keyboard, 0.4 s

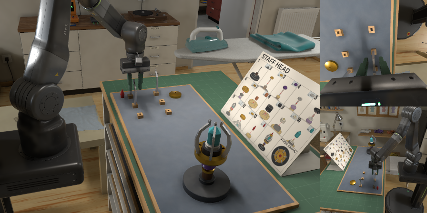R -77 569 1142, 0 100 0, -95 0 -31, 30. Base. Camera 1539, 2 50 87, 100 -4 0

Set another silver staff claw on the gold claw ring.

> d1 f4 x30
